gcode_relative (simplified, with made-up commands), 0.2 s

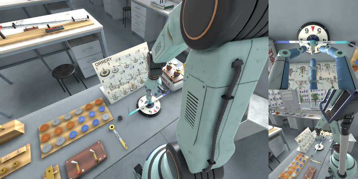R 322 -143 984, -2 -1 -100, 51 86 -2, 42, tips 0 -29 147, 25 15 147, -25 15 147. Base. Camera 34 168 1541, 52 -34 -78, -55 -84 0

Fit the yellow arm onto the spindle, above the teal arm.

G91 G1 X0.0 Y22.6 Z35.7 A-0.2 B-0.4 C-4.7 S43.1
